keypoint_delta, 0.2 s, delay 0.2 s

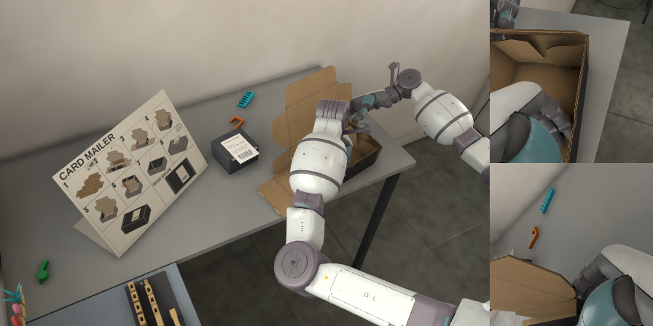R 359 993 1078, -61 7 -79, -60 62 51, 63, tips 23 27 157, 29 104 159, 6 115 155. L 306 1042 865, 1 85 -52, -33 -49 -81, 56, tips 22 -19 153, 29 -96 155, 6 -95 153. Base. Camera 1081, 0 75 66, 100 0 0

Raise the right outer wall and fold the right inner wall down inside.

R505497490481514513511490490t499507494i500487495m500481498 L499506500498495493501502499t499500500i500499500m500498501 B500500500
